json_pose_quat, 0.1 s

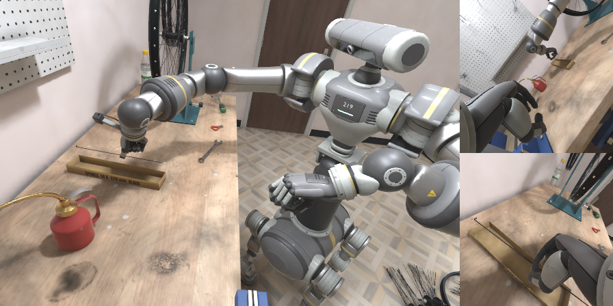R 705 -398 970, 32 -7 -95, -66 -73 -17, 0, tips 15 33 90, 16 43 91, 6 37 58, -8 35 51, -18 34 47. L 589 69 1070, 29 -19 -94, -49 81 -32, 4, tips 14 -27 91, 15 -51 92, 6 -37 62, -8 -34 55, -18 -33 50. Camera 938 215 1413, -64 -55 -54, -71 69 13
{"right": {"position": [0.705, -0.398, 0.970], "rotation": [0.026, -0.915, 0.367, -0.163], "gripper": 0.000, "thumb": [0.015, 0.033, 0.090], "index": [0.016, 0.043, 0.091], "middle": [0.006, 0.037, 0.058], "ring": [-0.008, 0.035, 0.051], "little": [-0.018, 0.034, 0.047]}, "left": {"position": [0.589, 0.069, 1.070], "rotation": [0.112, -0.277, 0.945, -0.135], "gripper": 0.004, "thumb": [0.014, -0.027, 0.091], "index": [0.015, -0.051, 0.092], "middle": [0.006, -0.037, 0.062], "ring": [-0.008, -0.034, 0.055], "little": [-0.018, -0.033, 0.050]}}

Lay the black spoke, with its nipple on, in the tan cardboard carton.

{"right": {"position": [0.714, -0.414, 0.966], "rotation": [0.028, -0.901, 0.402, -0.159], "thumb": [0.015, 0.035, 0.090], "index": [0.017, 0.041, 0.090]}, "left": {"little": [-0.017, -0.033, 0.049]}}
